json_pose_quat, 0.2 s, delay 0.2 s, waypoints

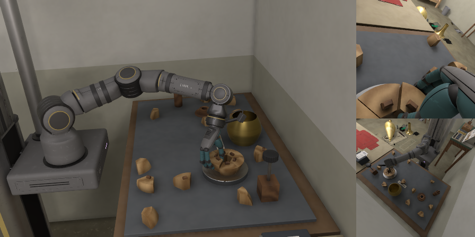R 561 -110 65, 25 -9 -96, -81 -56 -16, 30, tips 13 17 105, 18 60 106, 4 59 106. Base. Camera 427 -1000 694, 2 89 -46, 100 -5 -5
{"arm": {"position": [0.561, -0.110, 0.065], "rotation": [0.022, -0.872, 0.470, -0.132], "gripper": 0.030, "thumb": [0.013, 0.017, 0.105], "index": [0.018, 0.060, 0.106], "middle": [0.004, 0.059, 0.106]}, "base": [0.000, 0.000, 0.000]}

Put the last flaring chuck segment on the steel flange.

{"arm": {"position": [0.561, -0.110, 0.056], "rotation": [0.022, -0.872, 0.470, -0.133], "gripper": 0.016, "thumb": [0.014, 0.028, 0.103], "index": [0.018, 0.052, 0.104], "middle": [0.003, 0.056, 0.104]}}
